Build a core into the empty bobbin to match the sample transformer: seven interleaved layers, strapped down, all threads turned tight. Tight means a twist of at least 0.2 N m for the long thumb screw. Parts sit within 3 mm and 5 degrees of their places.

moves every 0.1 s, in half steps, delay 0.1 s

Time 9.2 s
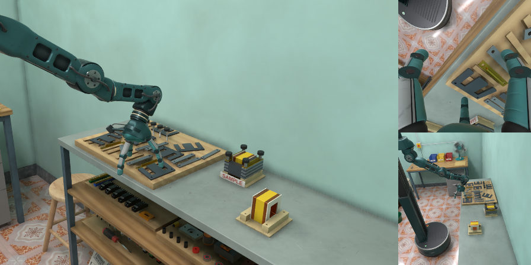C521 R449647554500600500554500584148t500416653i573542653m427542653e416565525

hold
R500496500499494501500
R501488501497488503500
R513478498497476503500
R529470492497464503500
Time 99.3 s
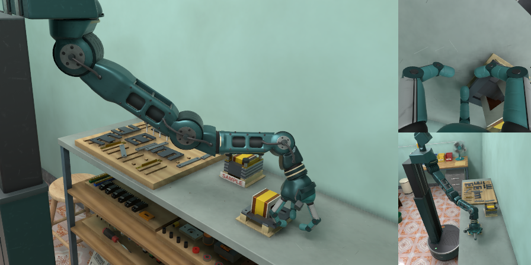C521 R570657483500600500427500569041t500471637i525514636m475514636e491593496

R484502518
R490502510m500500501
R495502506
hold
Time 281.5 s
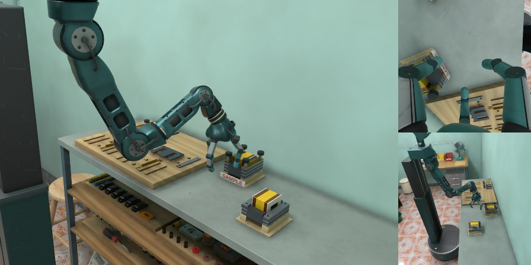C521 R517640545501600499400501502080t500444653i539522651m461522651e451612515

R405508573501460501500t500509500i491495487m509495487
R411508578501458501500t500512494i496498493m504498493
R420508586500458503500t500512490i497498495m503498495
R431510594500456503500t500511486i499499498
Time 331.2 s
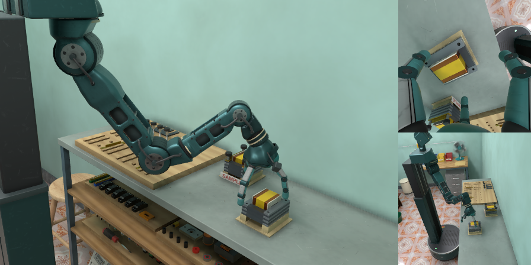C521 R544636498501600500402501521144t500420653i569540652m430540652e470614499

R434488600500482500500
R430498604500480500500
R429504606500478500500
R426510603500476503500
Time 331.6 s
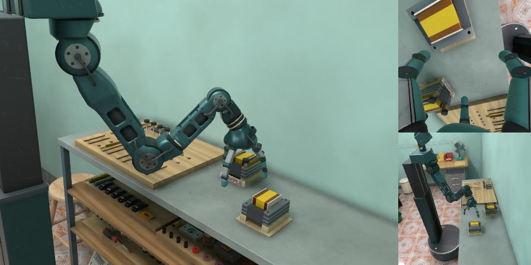C521 R530633518503600500400503508144t500420653i569540652m430540652e462618507

R424514599500476503500
R423516598500476503500
R421516599500474503500
R423512600500472503500
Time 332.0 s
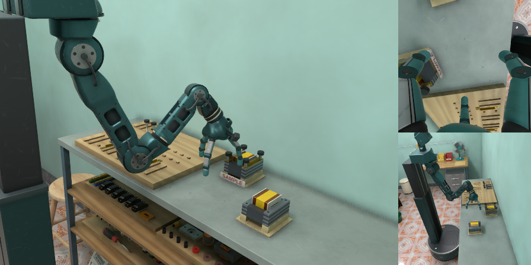C521 R514636540502600500401502490144t500420653i569540652m430540652e452621514

R424508602500474503500
R430504604500474503500
R433502607501474501500
R440500611501476501500
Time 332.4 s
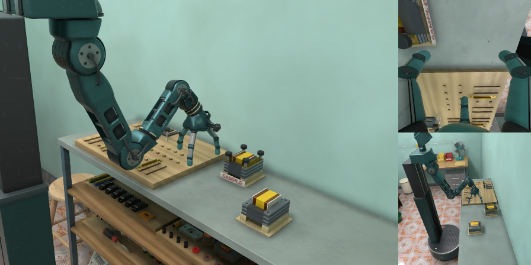C521 R498638561501600499404500471144t500420653i569540652m430540652e445622521

R445498612501478501500
R449500616503478500500
R450502618503480500500
R452504616503482500500
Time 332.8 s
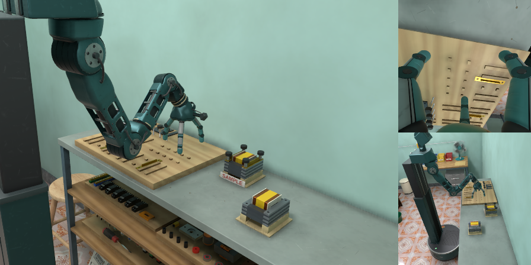C521 R486638586501600499411500454144t500420653i569540652m430540652e442619532

R450506615501482501500
R448510615501484501500
R446510614503486500500
R442510612503486500500
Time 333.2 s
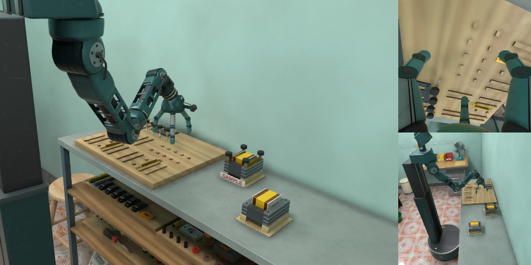C521 R475639611500600499418500443144t500420653i569540652m430540652e439611546

R439510607503488500500
R438508598501488501500
R444506587501490501500
R458502562503494500500
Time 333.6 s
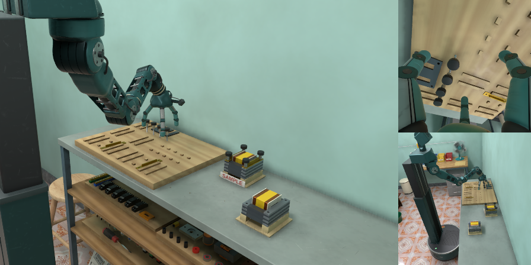C521 R461641633500600499424500435144t500420653i569540652m430540652e434600560

R475502539503496500500
R489500517
hold
R503500500
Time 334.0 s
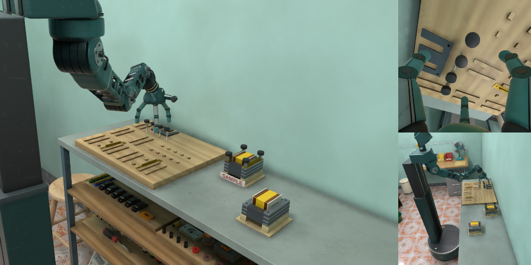C521 R455642643500600499426500433144t500420653i569540652m430540652e432592567

hold
hold
hold
hold
Ri511506496m489506496
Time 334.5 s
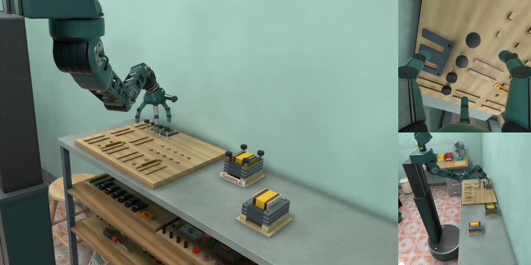C521 R455642643500600500426500433144t500420653i569540652m430540652e432592566

Ri517510491m483510491
Ri517510490m483510490
Ri517510489m484510489
Ri514508490m486508490
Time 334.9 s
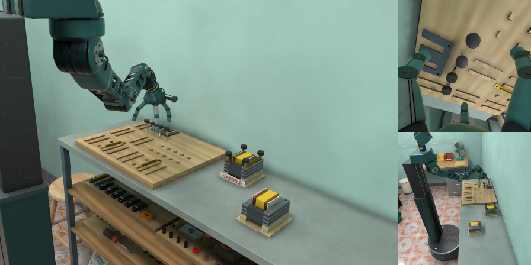C521 R455642643500600500426500433148t500420653i585549644m414550644e432593566

Ri511506492m489506492
Ri506504494m494504494
hold
hold
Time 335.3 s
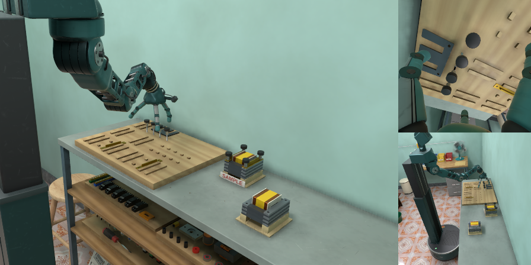C521 R455642643500600500426500433148t500420652i598557635m402557635e432593566

R500506500
R500514500
R501528499
R501538499
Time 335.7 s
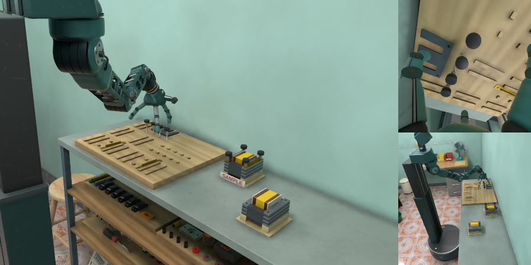C521 R455644643500600500426500433148t500420653i599557634m402557635e432593566

R501540499
R500538500
R500532500
R500522500
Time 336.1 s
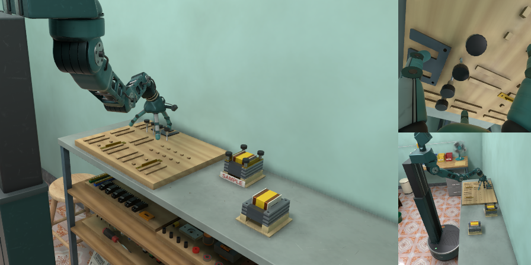C521 R455652643500600500426500433148t500420653i599557634m402557635e432593566

R500512500
R500506500
hold
hold
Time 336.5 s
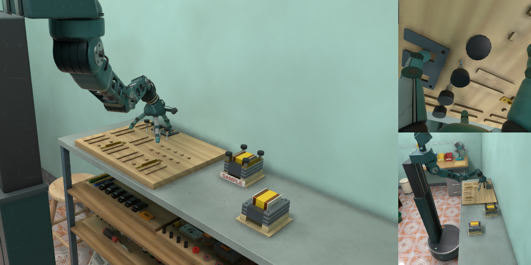C521 R455655643500600500426500433148t500420653i599557634m402557635e432593566

hold
R501500499
R504500496
R508500491
R512500487
R518500481
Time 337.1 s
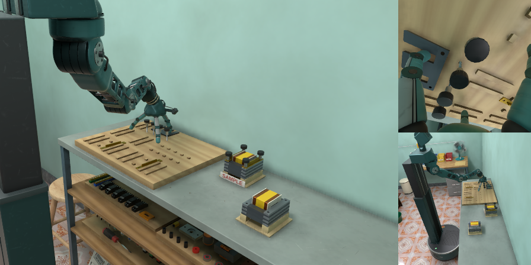C521 R456655642500600500426500433148t500420653i599557634m402557635e432594565

R520500478
R522500477
R523500478500500500500
R523500478
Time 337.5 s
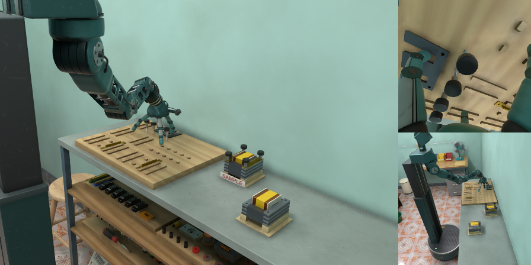C521 R460655638500600500426500433148t500420653i599557634m402557635e434599561

R522500477
R522500477
R523500478
R523500478
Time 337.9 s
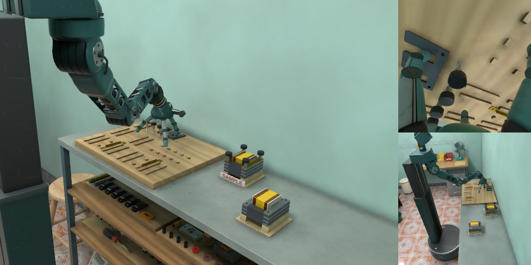C521 R464655633500600501426501432148t500420653i599557634m402557635e436603557

R525500476
R522502477
R522502477
R523500478
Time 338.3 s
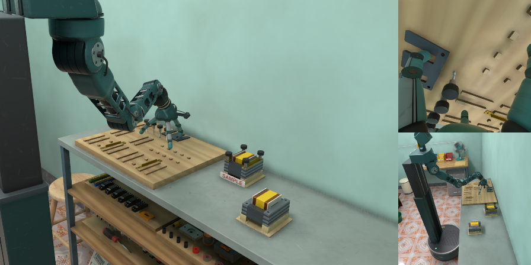C521 R469655629500600501427501432148t500420653i599557634m402557635e438606554

R523500478
R523500478
R523500475
R522500477
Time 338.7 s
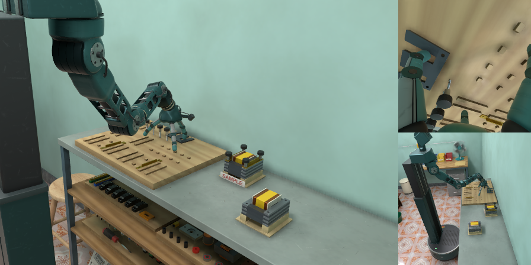C521 R474655624500600501427501432148t500420653i599557634m402557635e439608550

R522502477
R521500481
R519500482
R515500487
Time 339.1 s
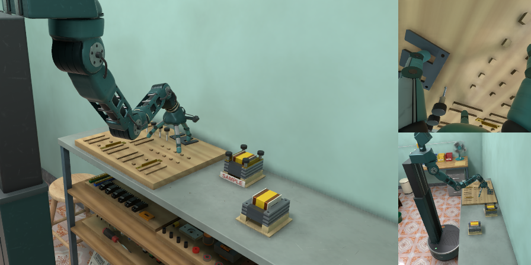C521 R478655619500600501427501432148t500420652i599557634m402557635e441610547

R508500491
hold
hold
hold
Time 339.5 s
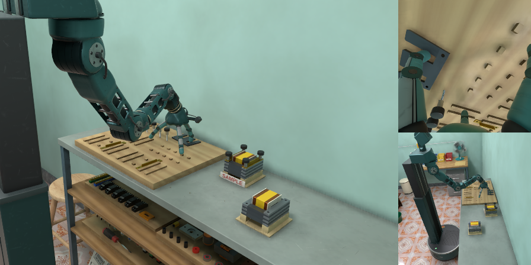C521 R480655617500600500426500432148t500420652i599557634m402557635e442611546

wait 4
R501496499
R501490499
R501476501500504500500
R502466504500506500500
